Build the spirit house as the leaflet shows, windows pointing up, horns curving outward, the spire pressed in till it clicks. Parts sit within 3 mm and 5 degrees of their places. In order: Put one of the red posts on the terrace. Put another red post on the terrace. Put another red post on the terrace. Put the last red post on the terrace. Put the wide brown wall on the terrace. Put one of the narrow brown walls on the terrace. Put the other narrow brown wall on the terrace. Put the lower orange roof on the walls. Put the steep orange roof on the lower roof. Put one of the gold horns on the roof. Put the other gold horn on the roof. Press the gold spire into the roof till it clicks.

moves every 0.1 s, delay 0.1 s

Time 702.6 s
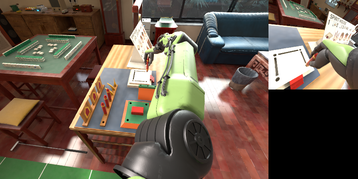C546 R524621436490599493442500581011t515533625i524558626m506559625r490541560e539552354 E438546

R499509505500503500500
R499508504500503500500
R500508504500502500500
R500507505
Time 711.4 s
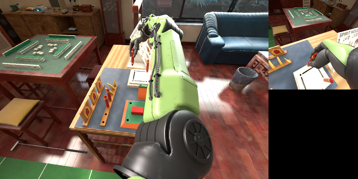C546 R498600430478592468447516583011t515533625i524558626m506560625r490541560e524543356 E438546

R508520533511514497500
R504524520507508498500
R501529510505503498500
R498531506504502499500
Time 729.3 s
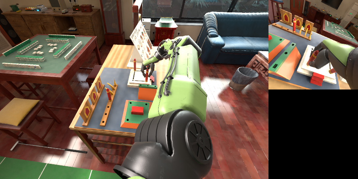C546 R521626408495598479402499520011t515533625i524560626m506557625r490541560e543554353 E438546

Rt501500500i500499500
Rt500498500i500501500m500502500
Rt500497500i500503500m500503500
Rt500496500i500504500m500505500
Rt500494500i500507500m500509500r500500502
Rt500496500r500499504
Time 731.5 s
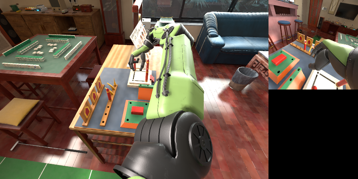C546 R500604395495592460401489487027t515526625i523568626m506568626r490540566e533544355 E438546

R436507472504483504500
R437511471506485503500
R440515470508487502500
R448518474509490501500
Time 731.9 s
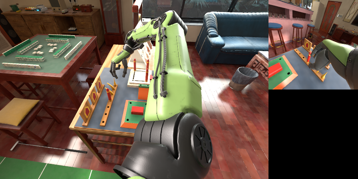C546 R473606377502594465410487459027t515526625i523568626m506568626r490540566e522533355 E438546

R459522481509493500500
R471528491509497500500
R483534499508501500500
R490537504507503500500
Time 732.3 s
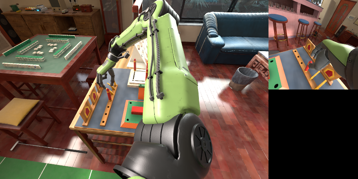C546 R462613368505597477414493450027t515526625i523568626m506568626r490540566e517530354 E438546

R492537505507503500500
R491533505507503500500
R490527505505502500500
R491520505503501500500
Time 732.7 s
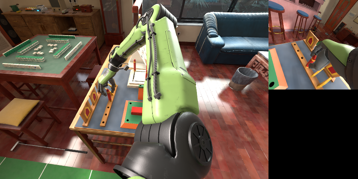C546 R462626368505599488412498453027t515526625i523568626m506568626r490540566e516533355 E438546

hold
hold
hold
hold
hold
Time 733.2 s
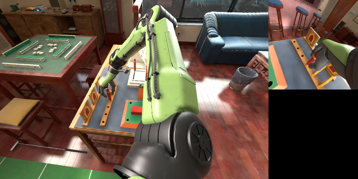C546 R462629368505599490411499454027t515526625i523568626m506568626r490540566e516533355 E438546

Rt500506500i500493500m501494500
hold
Rt500506500i500493500m500494500
Rt500505500i500493500m500494500
Rt500505500i500493500m500494500
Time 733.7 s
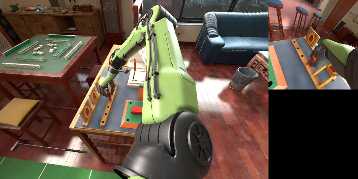C546 R461629368504599490411499454014t515532625i524560626m506561626r490540566e516533355 E438546

Rt500500499i500496499m500496499
Rt501506498i500497498
Rt501508497r500500497
Rt501509498i499497499
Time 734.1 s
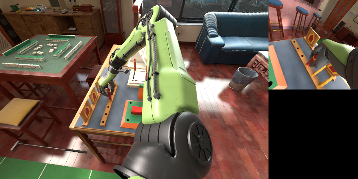C546 R461629368504599490411499454012t515532624i524558625m507559626r490540565e516533355 E438546

Rt501507499r500500497
R491503506m500497498r500500497
R491496507497499499500
R493490512495499499500
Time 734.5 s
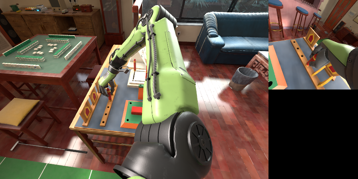C546 R461628368505599490411499454012t515532625i524558626m507559626r490540561e516533355 E438546

R497488518494501500500r500501499
R504487527493504500500
R515486539493507500500
R525488547494511499500
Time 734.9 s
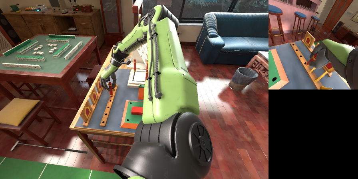C546 R467619377504598480409495459012t515532625i524558626m507559625r490541560e519534355 E438546

R531491551496514499500
R535495552498516499500
R538498551501517498500
R536501548503517498500
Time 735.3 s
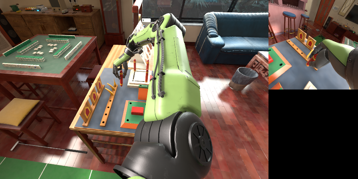C546 R481614393500597476403495478012t515532625i524558626m507559625r490541560e525539355 E438546

R531505542504516498500
R524508536505514498500
R516511529505510498500
R509514522505507498500
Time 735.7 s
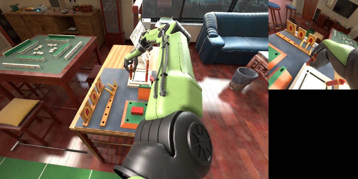C546 R495615407498598482400498500012t515532625i524558626m507559625r490541560e530544355 E438546

R502516515503504498500
R499513509502502499500
R497508508
hold
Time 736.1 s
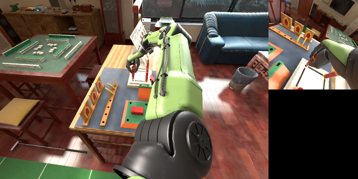C546 R497619410498599487400499506012t515532625i524558626m507559625r490541560e532546355 E438546

R498505507
hold
hold
hold
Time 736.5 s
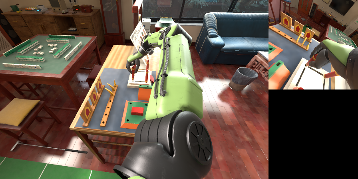C546 R497619410499599487400499506012t515532625i524558626m507559625r490541560e532546355 E438546

hold
R495506507499500498500m500498500
R494508507499500497500
R495508507499500497500
R496506506
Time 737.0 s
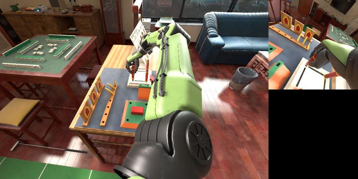C546 R496619410501599486400502506012t515532625i524558626m507560626r490541560e531545355 E438546

R497507506500501499500
R497509507500502500500
R497510507500503500500i500497499
R498511507500503500500
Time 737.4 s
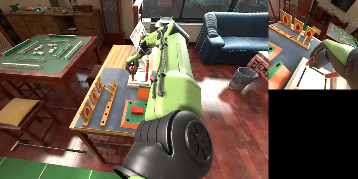C546 R496621410502599486400503507011t515532625i524558626m507559626r490541560e530545356 E438546

R498513507500503500500
R498512507500503500500
R498509507m499496498
Rt500507498
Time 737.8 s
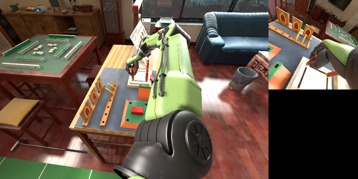C546 R496624410501599486401503512011t516533625i524557625m507560626r490541560e531546355 E438546

hold
hold
hold
R498501507499500500500
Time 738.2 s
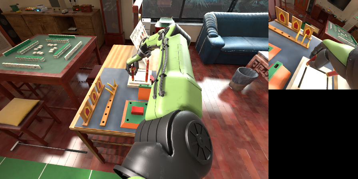C546 R496624410501599486401503512010t516533625i524557625m506560626r490541560e531546355 E438546

R498498506498500500500
R497498507
hold
R497503507500500500500
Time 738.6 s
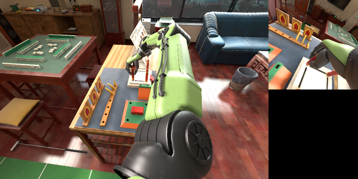C546 R496622410501599484401503512010t516533625i524557626m506560626r490541560e531545355 E438546

hold
hold
hold
R498505505504492501500t499506498
R499506503508484503500
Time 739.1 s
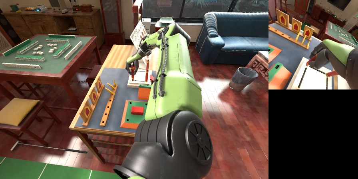C546 R496622410501599487400502508010t516533625i524557625m506560626r490541560e531545355 E438546

R499506503508485503500
R499506504506489502500
R498505505503493502500
R498505506501496501500
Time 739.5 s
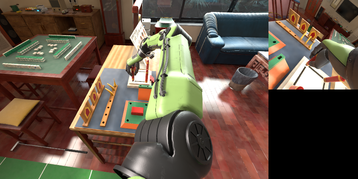C546 R497624409499600496400498490010t515533624i524557625m506560626r490541560e533546355 E438546

hold
R497505508500499500500
hold
hold
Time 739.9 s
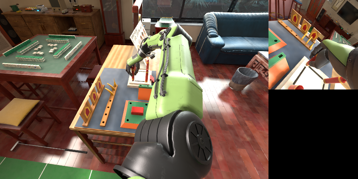C546 R497623409498600497401498488010t515533624i524557625m506560626r490541560e533546355 E438546

hold
hold
R498504507500501501500
hold
R497506507500502501500
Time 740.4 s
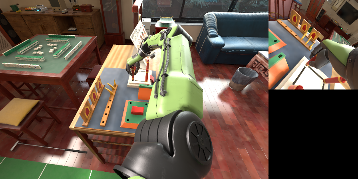C546 R497623409497600497401497489010t515533624i524557625m506560626r490541560e533546355 E438546

R497508507500503500500
R497509507
R498508507500502500500
R498507507500501500500
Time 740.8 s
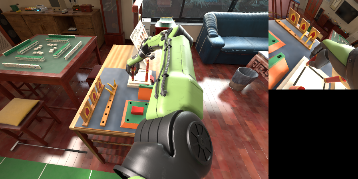C546 R497624409497600497400497492010t515533624i524557625m506560626r490541560e534547355 E438546

hold
hold
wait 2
R497506506
R497508506500501500500
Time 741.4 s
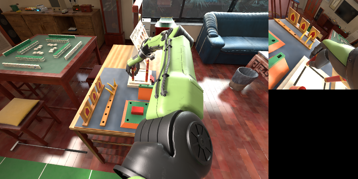C546 R497625409497600497400497493010t515533624i524557625m506560626r490541560e534547355 E438546

R497509506500502500500
R497509507500502500500
hold
hold
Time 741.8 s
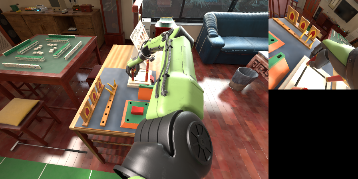C546 R496626409497600497400497495010t515533624i524557625m506560626r490541560e535547355 E438546

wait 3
Rt499503499i500499500m500498499
Rt501500500i500499500m500499500
Rt500499500i500502500m500501500
Rt500497500i500503500m500503500
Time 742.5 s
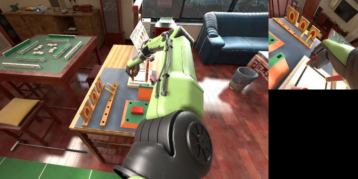C546 R497626409497600497400497495012t515532624i524557626m506561626r490541560e535547355 E438546

Rt500496500i500505500m500504500
Rt500493500i500509500m500507500r500500502
Rt500496500r500499504
Rr500499504
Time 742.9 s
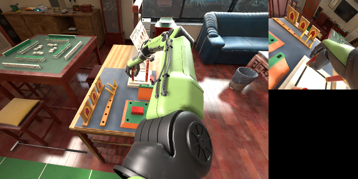C546 R496626409497600497400497495021t515528625i524562626m506565626r490541560e535547355 E438546

Rr500500504
Rm500500499r500500502
R497499507499500500500
R498489508497499501500r500500501
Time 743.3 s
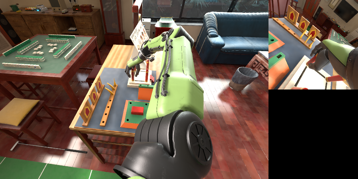C546 R497626409497600497400497495027t515526624i524568626m506568625r490540565e534547355 E438546

R498477508495497501500
R498467508494496501500
R497467507494497501500
R496475506495498501500
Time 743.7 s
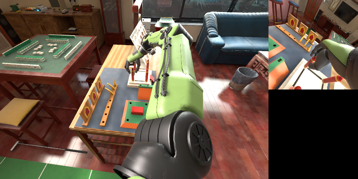C546 R497614409495599490401495491027t515526624i524568626m506568625r490540566e532544355 E438546

R489486502496498502500
R478497498497498504500
R464505492497499504500
R450508486497499504500
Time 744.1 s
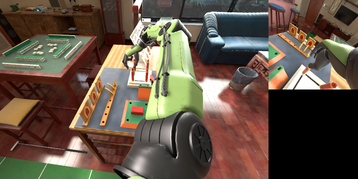C546 R492607407493599485401491489027t515526624i524568626m506568625r490540566e531542355 E438546

R441509480498500504500
R438509476499500503500
R437507472501501502500
R437507468502502501500
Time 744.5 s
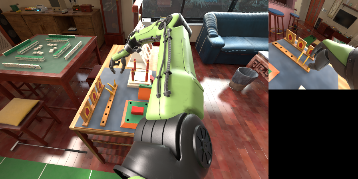C546 R471609395488598482402486489027t515526624i524568626m506568625r490540566e529537354 E438546

R439507464502503500500
R442507459503504500500
R445507454504505499500
R451508449506506498500
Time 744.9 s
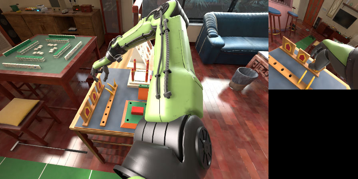C546 R448610376488598486401487493027t515526624i524568626m506568625r490540566e524529353 E438546

R460510445507507497500
R469512445508507496500
R479513451508507496500
R487515460508507496500
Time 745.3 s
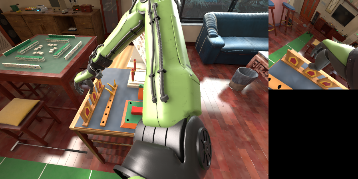C546 R435612350493600499400493502027t515526624i524568626m506568625r490540566e507513347 E438546

R492518472506506496500
R494520483504504495500
R494518492502503496500
R494512497
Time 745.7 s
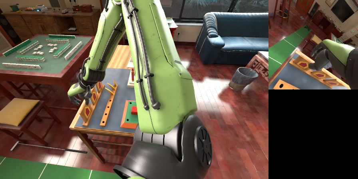C546 R435616341499600508400499510027t515526624i524568626m506568625r490540566e496509343 E438546

hold
hold
hold
R493508499
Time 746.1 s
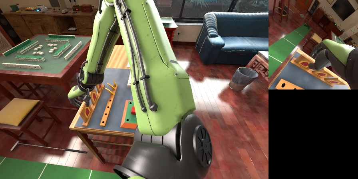C546 R435618340501600508401500511027t515526624i524568626m506568625r490540566e493509342 E438546

R493515499e503508500
R493522499e503515500
R493524499e503518500
R493520499e503514500
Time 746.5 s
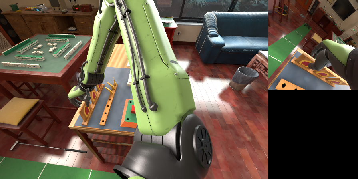C546 R435618340501600508401500511027t515526624i524568626m506568625r490540566e494510342 E438546

R493513499e503506500
hold
hold
Rt500504500i499495500m500496500
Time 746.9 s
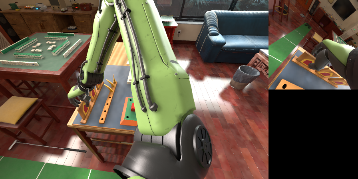C546 R435618340501600508401500511027t515526624i524568626m506568625r490540566e493509342 E438546

Rt500505500i499494500
Rt500505500i500494500m500496500
Rt500505500i500494500m500496500
Rt500504500i500494500m500496500
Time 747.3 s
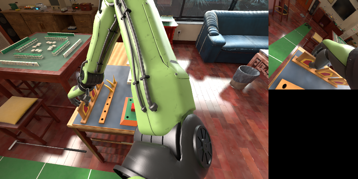C546 R435618340501600508401500511018t515530624i524562626m506564625r490540566e494509342 E438546

Rt500504500i500494500m500496500
Rt500505500i500494500m500495500
Rt499505500i500494499m500496500
Rt499501500i500498499m500495500
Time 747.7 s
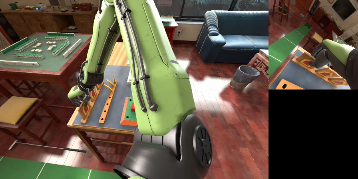C546 R435618340501600508401500511007t516535625i524555626m506559625r490540566e494509342 E438546

Rt500500499m500495500
Rt500500499m500495500
Rt500503499m500497500
Rt500508498i499498499m500500499r500500499
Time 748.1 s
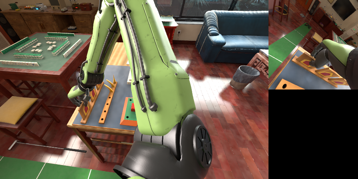C546 R435618340501600508401500511005t515534625i524554625m506554626r490540566e493509342 E438546

Rr500500497
hold
Rt500505499i499497499m500498499r500500497
Rr500500497
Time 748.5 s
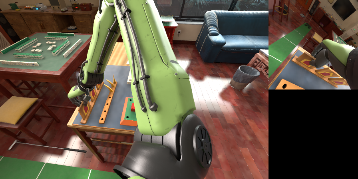C546 R435618340501600508401500511004t515536624i524555625m506555625r490540563e494509342 E438546

hold
hold
R494503499
R494497499e503491500
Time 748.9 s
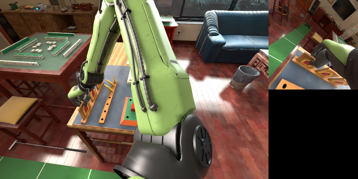C546 R435618340501600508401500511004t515536625i523555625m506555625r490540561e494509342 E438546

R494492498e503485500
R494491498e503484500
R494495499e503489501
Re503496501
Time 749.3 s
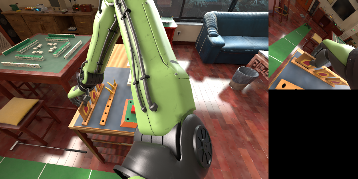C546 R435618340501600508401500511004t515536625i523555625m506555625r490540561e493509342 E438546

hold
hold
hold
hold
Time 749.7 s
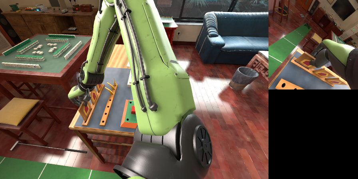C546 R435618340501600508401500511004t515536625i523555625m506555625r490540561e494509342 E438546

R495501499500497502500
R496496498501494504500
R495491493505489503500
R492488488510483501500
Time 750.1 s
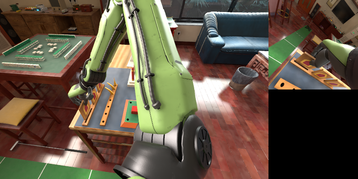C546 R436615340497599510400496505004t515536625i523555625m506555625r490540561e498510343 E439546

R491486482515480500500
R492486481518480500500
R493486486519486502500
R492487496518492504500
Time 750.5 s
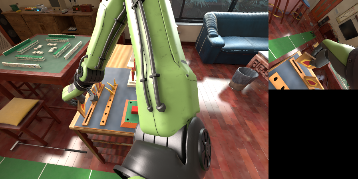C546 R435607334491595531403498476004t515536625i523554625m506555625r490540561e500503340 E439546

R486491512515498505500
R479494528513502505500
R474499544510505504500
R472503554507507504500
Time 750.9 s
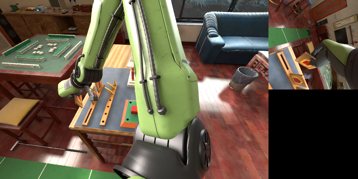C546 R430600343484585551403497474004t515536625i523554625m506555625r490540561e498500336 E438546

R473504559504507502500
R476504561502506501500
R483506564499506501500
R492508565495507500500
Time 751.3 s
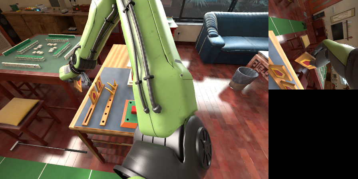C546 R422599369487582556401496484004t515536625i523554625m506555625r490540561e495504339 E438546

R502510567493507500500
R512511567492507500500
R521511564491507499500
R528511560490506499500
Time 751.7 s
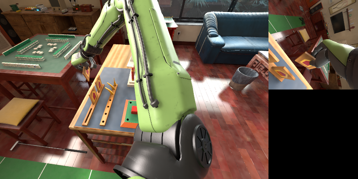C546 R429601399495589546400496496004t515536625i523554625m506555625r490540561e501516348 E438546

R535512554489506499500
R542512549489505499500
R547512544489504499500
R551513538489504499500
